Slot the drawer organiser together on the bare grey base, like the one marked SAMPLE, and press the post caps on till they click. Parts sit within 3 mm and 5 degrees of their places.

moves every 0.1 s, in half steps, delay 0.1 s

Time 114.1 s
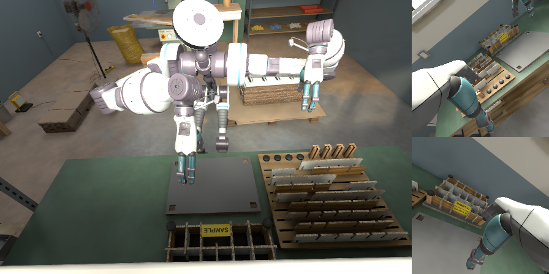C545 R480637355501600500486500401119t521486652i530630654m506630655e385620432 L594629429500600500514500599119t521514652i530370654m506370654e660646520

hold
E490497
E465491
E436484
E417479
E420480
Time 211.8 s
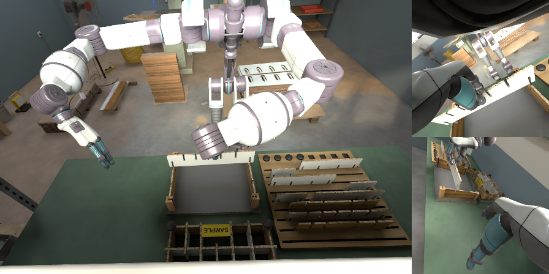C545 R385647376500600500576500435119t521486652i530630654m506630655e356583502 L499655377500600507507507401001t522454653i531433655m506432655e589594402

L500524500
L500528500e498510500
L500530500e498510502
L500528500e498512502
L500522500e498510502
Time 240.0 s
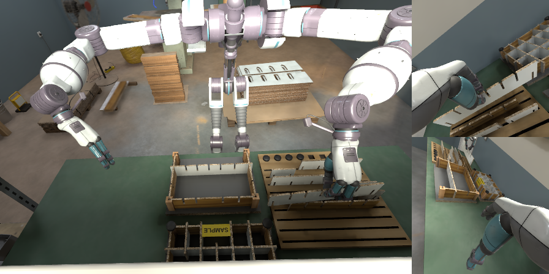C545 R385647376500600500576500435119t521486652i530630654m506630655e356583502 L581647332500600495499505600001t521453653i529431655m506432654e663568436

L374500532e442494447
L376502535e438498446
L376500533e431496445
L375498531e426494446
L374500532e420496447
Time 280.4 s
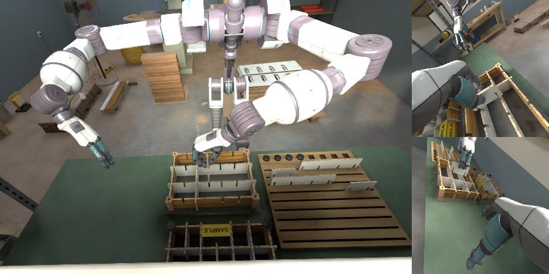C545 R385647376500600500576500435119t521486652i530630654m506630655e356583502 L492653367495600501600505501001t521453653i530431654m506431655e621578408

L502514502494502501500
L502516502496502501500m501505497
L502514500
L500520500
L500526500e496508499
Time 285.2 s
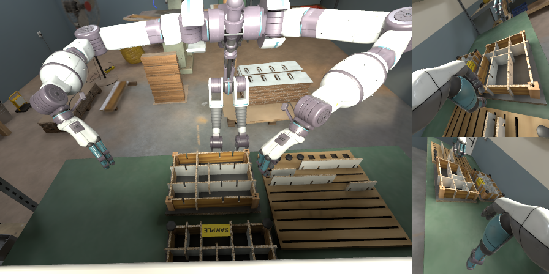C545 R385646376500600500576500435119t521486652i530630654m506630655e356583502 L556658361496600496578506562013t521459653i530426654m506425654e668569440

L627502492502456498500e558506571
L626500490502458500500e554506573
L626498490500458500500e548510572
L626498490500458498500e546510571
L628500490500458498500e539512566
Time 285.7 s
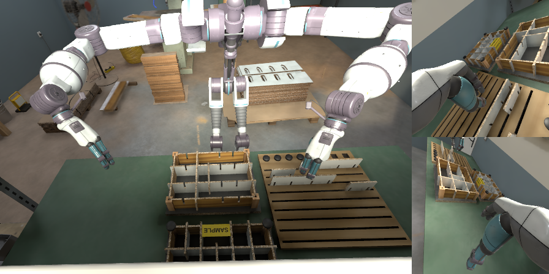C545 R385646376500600500576500435119t521486652i530630654m506630655e356583502 L587658358497600496550505586013t521459653i530426654m506425654e680571456

L628500490500458500500e533512563
L626496488500458500500e528508558
L626502490502458498500e523510551
L624504490500462498500e519512544
L614508490500468500500e517508542
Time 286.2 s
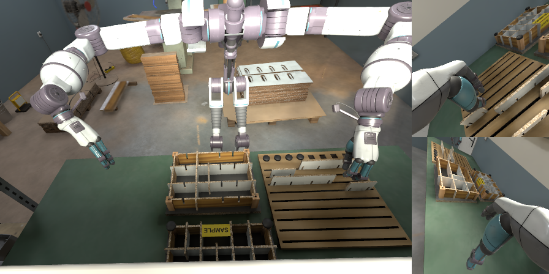C545 R385646376500600500576500435119t521486652i530630654m506630655e356583502 L625658355498600495510505599013t521459653i530426654m506425654e691574475

L589534493500478500500e510512524
L558548494500488498500
L529552497
L509540497
L498520498
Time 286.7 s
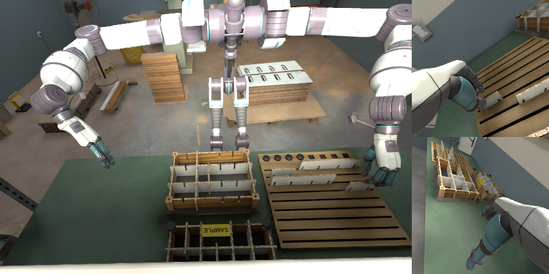C545 R385647376500600500576500435119t521486652i530630654m506630655e356583502 L639668354499600496499504600013t521459653i530426654m506425654e692577478

hold
hold
L500500502
L500504500
L498516500
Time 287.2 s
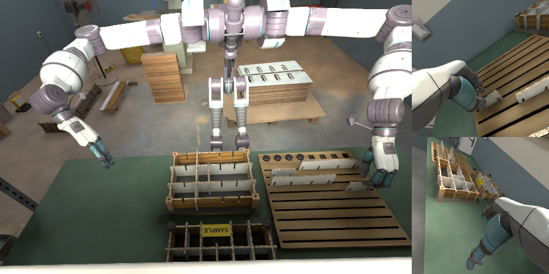C545 R385647376500600500576500435119t521486652i530630654m506630655e356583502 L639669354499600496499504600013t521459653i530426654m506425654e692578477

L498530500498502500500
L498536498
L500532500t500498500m500502500
L500518500t500494500i500504500m500505500
hold
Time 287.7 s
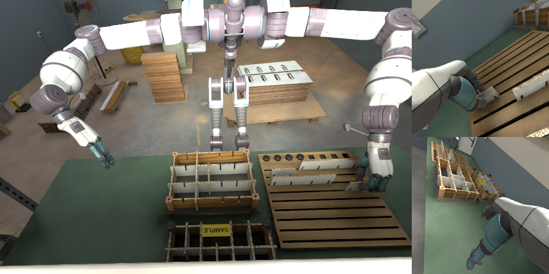C545 R385647376500600500576500435119t521486652i530630654m506630655e356583502 L638677353499600495500505600012t521458653i530426654m506426654e691580475

Lt500495500i500504500m500505500
Lt500495500i500504500m500505500
Lt500500499i500502500m500505500
Lt500495498m500501499
Lt501490496i500504498m500501498
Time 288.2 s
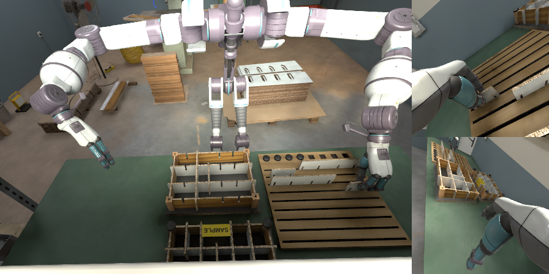C545 R385647376500600500576500435119t521486652i530630654m506630655e356583502 L638677353499600495500505600003t521455654i530430655m506432655e691581475

L500496500t502486496i500506498m500502498
L500480500t501488496
L500456500i499506498e504482511
L500426500m500504498e505472515
L496402499
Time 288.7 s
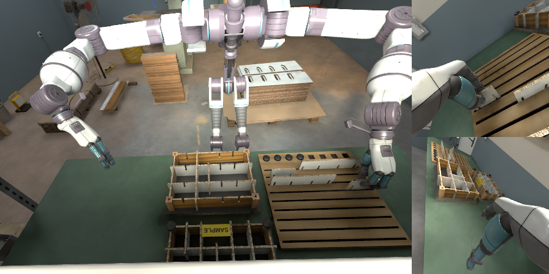C545 R385647376500600500576500435119t521486652i530630654m506630655e356583502 L638670353499600495500505600001t521452653i530430655m506430654e691579477

L478394500
L453402500502504500500
L418436495502514500500e487476469
L388474492500522500500e480478452
L372496491500530500500e472482438
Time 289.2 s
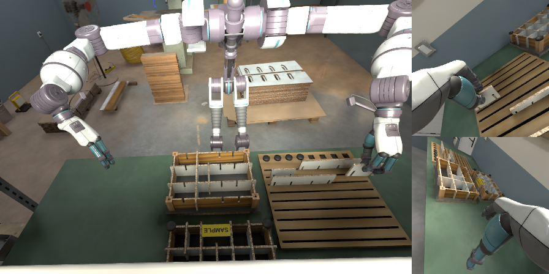C545 R386647377500600500576500435119t521486652i530630654m506630655e356583502 L625648353499600495507505600001t521452653i529430654m506431654e691573477

L370498491500536500500e469486434
L371504495502540500500e467488433
L373502496502540500500e462490430
L372492491500540502500e456484429
L371504493500540502500e449488424
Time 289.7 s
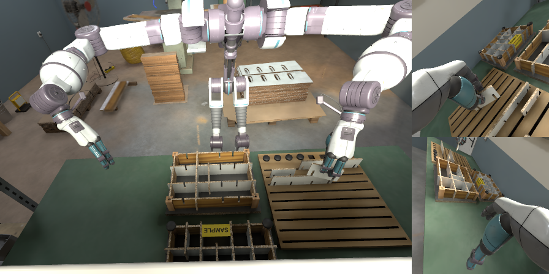C545 R385646376500600500576500435119t521486652i530630654m506630655e356583502 L590647352498600496540504592001t521452653i529430654m506431654e682568459

L372502491500538502500e446492425
L371502493500538502500e440494424
L371500493500538502500e436496426
L371500493500540500500e430502425
L373500494500540500500e424506425
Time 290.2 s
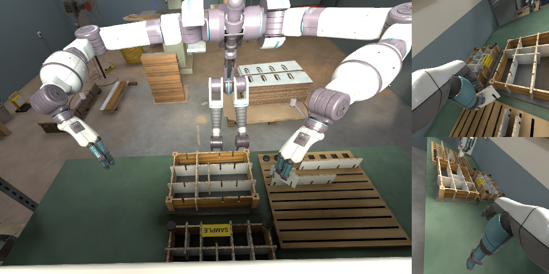C545 R385647376500600500576500435119t521486652i530630654m506630655e356583502 L555648351497600497570504571001t521452653i529430654m506431654e666566438

L373502494500538502500e421514429
L372498491500538502500e417520432
L373502494500538500500e410528433
L373500494500538502500e406532436
L373502496500538502500e403538442
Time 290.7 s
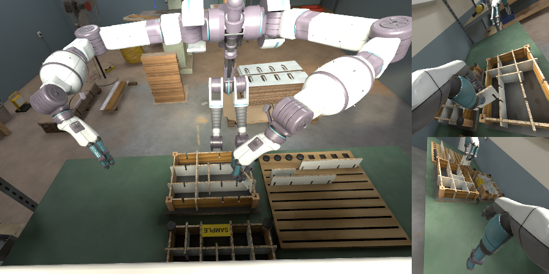C545 R385647376500600500576500435119t521486652i530630654m506630655e356583502 L517648349496600499593504538001t521452653i529430654m506431654e637572416

L371500493500538502500e396540447
L371500493500538500500e385540451
L373502494500534500500e380538456
L377502494500528502500e382530465
L393508497498518502500t501490497i500507497e393524473
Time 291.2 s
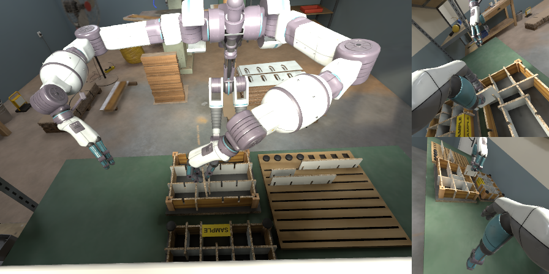C545 R385647376500600500576500435119t521486652i530630654m506630655e356583502 L482649348496600502600504505001t521452653i529430654m506431654e605582404

L411510496498508500500e415516485
L443518498e443514492
L470522499e470514497
L490514498498500502500e492506499
hold
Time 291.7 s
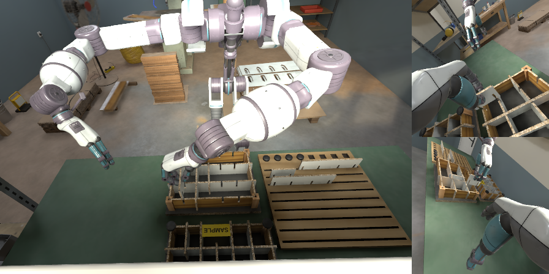C545 R385647376500600500576500435119t521486652i530630654m506630655e356583502 L468653348496600501600504501001t521452653i530431654m506431654e591585402

hold
hold
hold
hold
L500506500500502502500
L502514500499502504500
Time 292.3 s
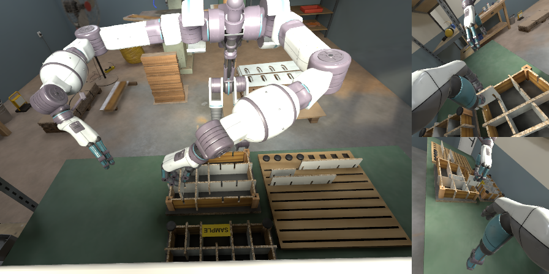C545 R385647376500600500576500435119t521486652i530630654m506630655e356583502 L468653348496600501600504501001t521452653i530431654m506431654e592586402

L502518502499502504500
L502516500
L500518500
L500524500
L500530500
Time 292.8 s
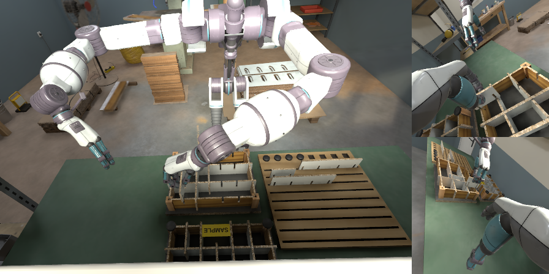C545 R385647376500600500576500435119t521486652i530630654m506630655e356583502 L468657348493600500600507500001t521452653i530431654m506431654e592589402

L500532500
L500528500e496510501
L500524500e498506502
L500518500
L500518502
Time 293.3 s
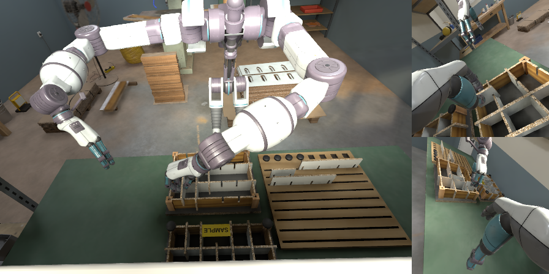C545 R385646376500600500576500435119t521486652i530630654m506630655e356583502 L468664348493600500600507500001t521452653i530431654m506431654e592593402

L500508500
hold
L500500500
hold
L500502500
L500512500
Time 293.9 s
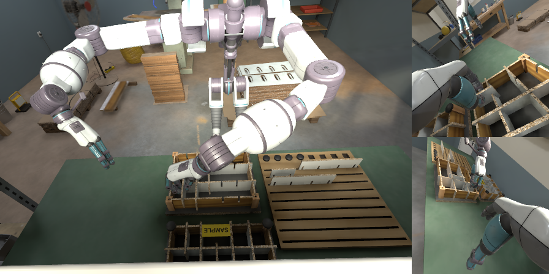C545 R385647376500600500576500435119t521486652i530630654m506630655e356583502 L468667348493600500600507500001t521452653i530431654m506431654e591595402

L500524500
L500528500
L500526500
L500520500
L500514500
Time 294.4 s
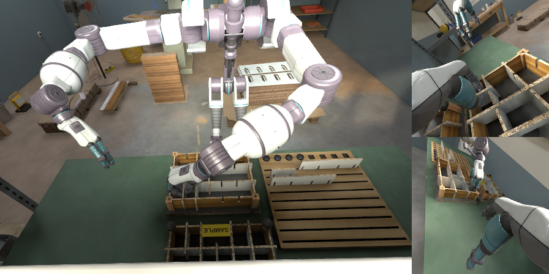C545 R385647376500600500576500435119t521486652i530630654m506630655e356583502 L468674348493600500600507500001t521452653i530431654m506431654e591599403

L500506500
hold
L500502500
hold
Lt500493498i500505498m500503499
Lt500498499i500502499m500501499
Lt500501500i500499500m500499500
hold
Lt500501500i500499500m500499500
Li500499500m500499500
Lt500503500i500497500m500497500
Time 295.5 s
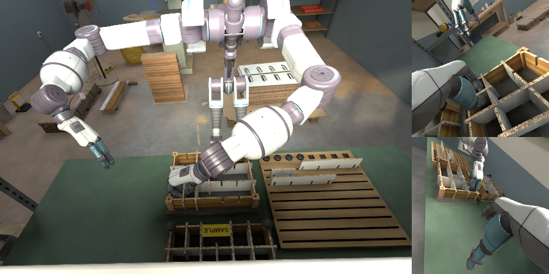C545 R385647376500600500576500435119t521486652i530630654m506630655e356583502 L468674348493600500600507500005t521454653i530429654m506429654e590600403

Lt500503500i500497500m500497500
Lt500503500m500497500
Lt501502500
L500496500t501502500
L500480500m500499500e503480496
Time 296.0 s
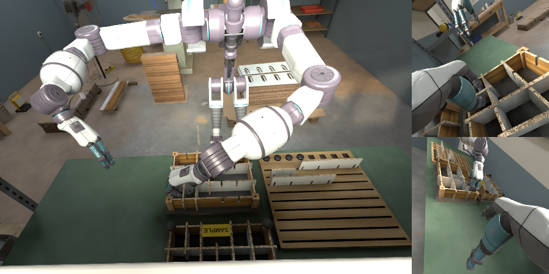C545 R385647376500600500576500435119t521486652i530630654m506630655e356583502 L468674348493600500600507500012t521458653i530426654m506425654e590600403

L502460500i500499500
L514434502500496500500
L535424506500490500500e547444500
L576440509500476500500e589432512
L609472513500462500500e618430523
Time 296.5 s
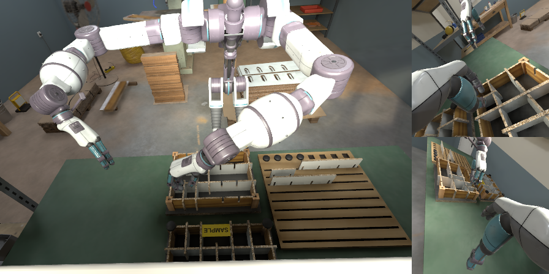C545 R385647376500600500576500435119t521486652i530630654m506630655e356583502 L473660349494600499600506505013t521459653i530425654m506425654e596590402

L627494517502454500500t500498500e624428532
L627498519502450500500t500494499i500502500m500502500
L625498518502448498500t500501500i500498500m500499500
L622498520502448498500t500502500i500500501m500500501
L625500518502448498500t500503501
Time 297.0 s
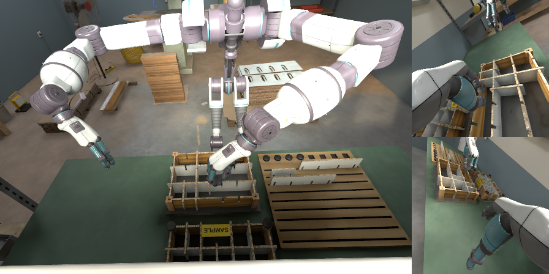C545 R385647376500600500576500435119t521486652i530630654m506630655e356583502 L511658353495600497585506553013t521458653i530424654m506425654e633567414

L627500517502448500500i500501500m500501500e593490557
L627500517500448500500e593504561
L625500516500448498500e590514565
L625502516502448498500e582518565
L625498516502448498500e574514566
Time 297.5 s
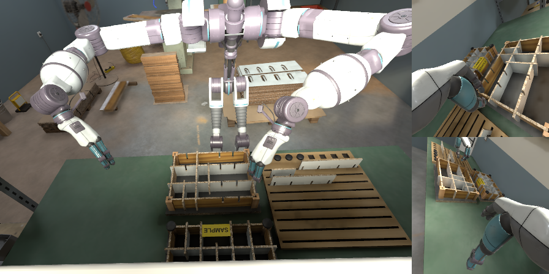C545 R386646376500600500576500435119t521486652i530630654m506630655e356583502 L542658357496600495554506584013t521459653i530425654m506426654e654568427

L625502516502448498500e568514565
L625500516502448498500e558512563
L623504516502450498500e554512562
L617510515500456498500e546512559
L591534512503470496500
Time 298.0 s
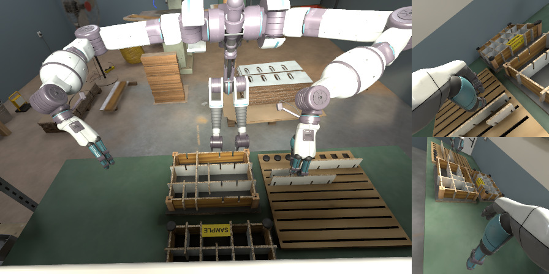C545 R385647376500600500576500435119t521486652i530630654m506630655e356583502 L575658361498600495510505599013t521459653i530425654m506426654e673571446

L558546504501484496500
L528554501
L509542497
L500522498
L500506500500500500500
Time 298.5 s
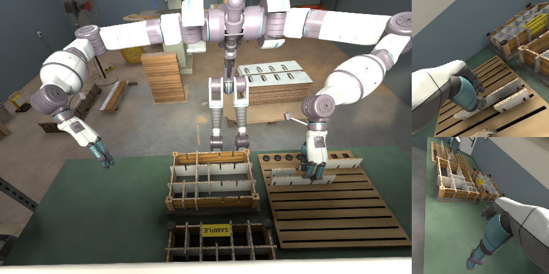C545 R385647376500600500576500435119t521486652i530630654m506630655e356583502 L586669362500600495500505600013t521459653i530425654m506426654e678578452

L500500502
hold
hold
hold
hold
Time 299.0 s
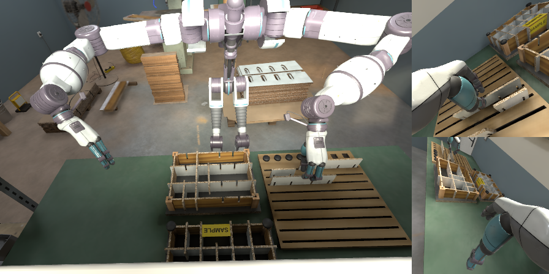C545 R385647376500600500576500435119t521486652i530630654m506630655e356583502 L586669363499600495499505600013t521459653i530425654m506426654e678578452

L498500498
hold
hold
hold
L500516500e497500495
L502532498
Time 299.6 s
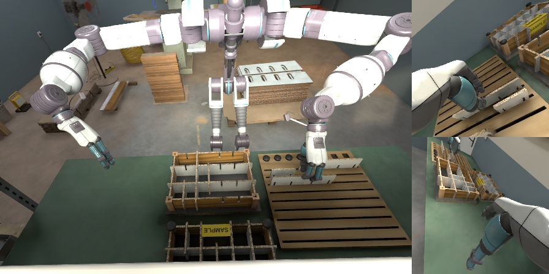C545 R385647376500600500576500435119t521486652i530630654m506630655e356583502 L586669362499600495499505600013t521459653i530425654m506426654e678578451

L502536498502498500500
L500532500t500497500i500501500m500502500
L500518500t500494500i500504500m500505500
Lm500505500
Lt500494500i500504500m500505500
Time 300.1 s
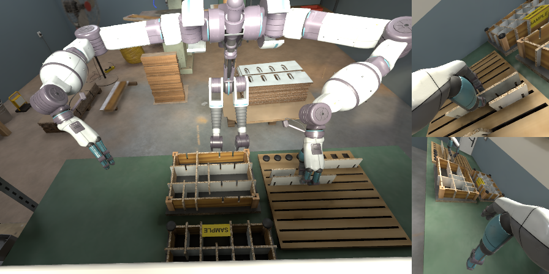C545 R385647376500600500576500435119t521486652i530630654m506630655e356583502 L586677362499600496499504600006t521455654i530427654m506429655e677581450

Lt500499500i500504500m500501500
Li500504500
Lt500496499i500501500m500502499
Lt501490497i500502498m500504498
Lt501486495i500505497m500505498
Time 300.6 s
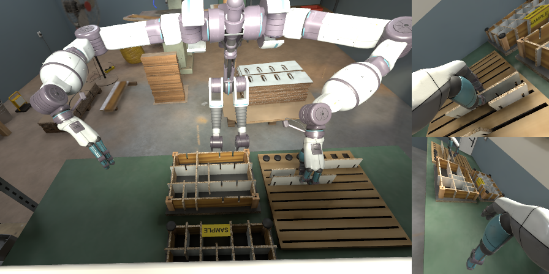C545 R385647376500600500576500435119t521486652i530630654m506630655e356583502 L586677362499600496499504600003t521455654i530431655m506430655e677581450

Lt501486495i500507497
L500496500
L500480500t501488496m501505498
L500458500e505478507
L498426500e508462512
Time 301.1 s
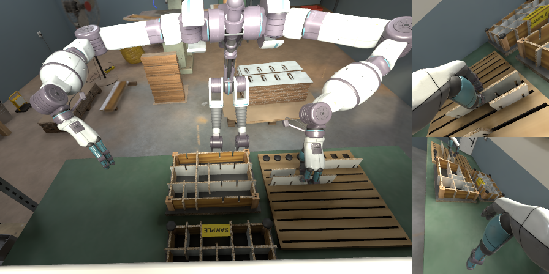C545 R385647376500600500576500435119t521486652i530630654m506630655e356583502 L586674362499600496499504600001t522452653i530430654m506430655e677579451

L496402501500502500500e506454513
L479394502500506500500e503452509
L459404503500512500500e494458497
L437438501500528500500e485470483
L420474502502546500500e478480474
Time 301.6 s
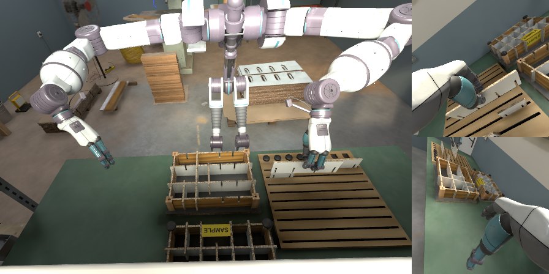C545 R385646377500600500576500435119t521486652i530630654m506630655e356583502 L580650363499600495506505600001t522452653i530430654m506431655e677568451

L414494501502554500500e473486467
L414498501500554500500e472488465
L414500503500556500500e468486462
L414500505500556502500e463486459
L414502503500556502500e459486456
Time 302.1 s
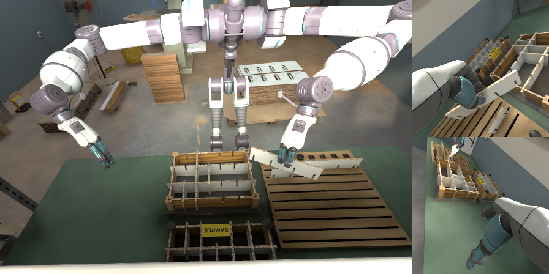C545 R385646376500600500576500435119t521486652i530630654m506630655e356583502 L557648364498600497553504585001t522452653i530430654m506431655e668564441

L414504503500556502500e450486450
L413500501500554502500
L414502503502554502500
L414502503502556502500
L414502503500556502500
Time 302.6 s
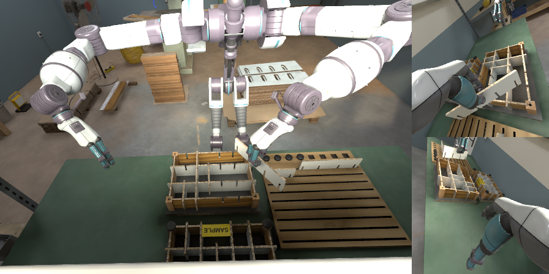C545 R385647376500600500576500435119t521486652i530630654m506630655e356583502 L536648365497600499585504552001t522452653i530430654m506431655e657562431

L414502503500554502500e436548446
L414502503500552500500e427546444
L412508503500540500500e428540451
L418516504502526502500e430530457
L442518504500512502500e452518473
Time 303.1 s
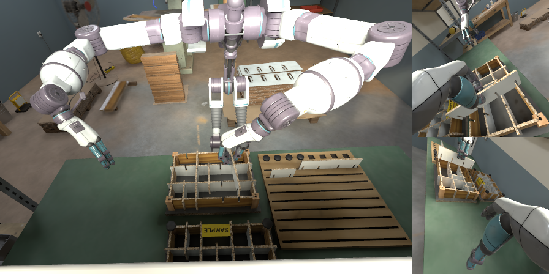C545 R385647376500600500576500435119t521486652i530630654m506630655e356583502 L513649367496600501600504507001t522452653i530430654m506431655e638574416

L469520503
L490512500
hold
hold
L500500500
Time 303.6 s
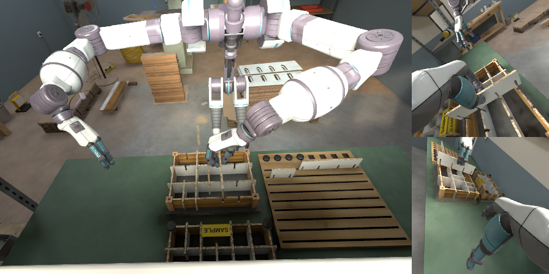C545 R386647376500600500576500435119t521486652i530630654m506630655e356583502 L504653367495600501600505501001t522452653i530430654m506431655e631577413

L500502502
L502508500498504502500
L504514501m500506498
L504516501498502502500
L502514500
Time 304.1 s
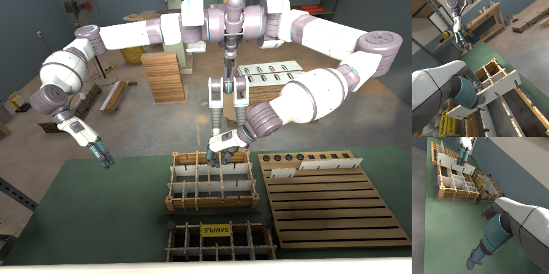C545 R385647376500600500576500435119t521486652i530630654m506630655e356583502 L505655367494600500600506500001t522452653i530430654m506431655e632579413

L500520500
L500524500
L500528500e496512497
L500530500e496510497
L500528500e494512497
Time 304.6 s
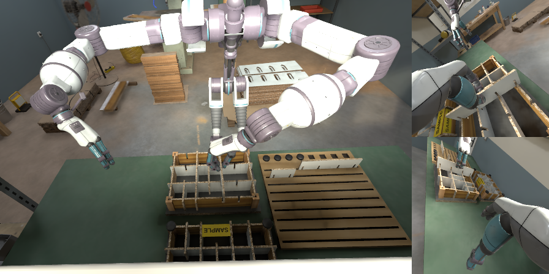C545 R385647376500600500576500435119t521486652i530630654m506630655e356583502 L505660367494600499600506499001t522452653i530430654m506431655e632582413

L500522500e496512499
L500518500e498510500
L500518502e498510500
Le498506500
L500510500
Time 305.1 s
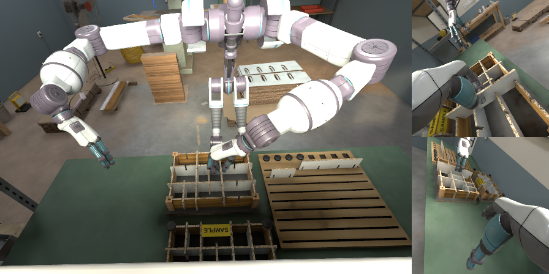C545 R385647376500600500576500435119t521486652i530630654m506630655e356583502 L505666367494600499600506499001t522452653i530430654m506431655e631584413

hold
hold
L500502500
L500496500
L500492500
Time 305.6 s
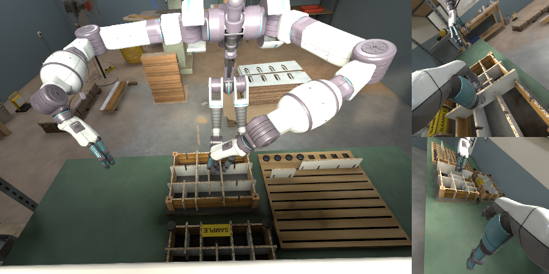C545 R385647376500600500576500435119t521486652i530630654m506630655e356583502 L505666367494600499600506499001t522452653i530430654m506431655e631585413

L500490500
L500492500
hold
Lt501489497m500506497
hold
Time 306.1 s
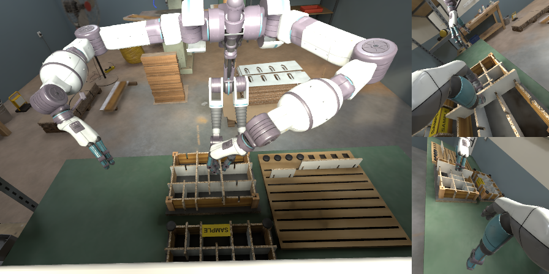C545 R385646376500600500576500435119t521486652i530630654m506630655e356583502 L505664367494600499600506499001t522452653i530430654m506431655e631584413

L500500500500502500500
L502502500500504502500
L502502500500506502500
L502504500500504502500
L500506500
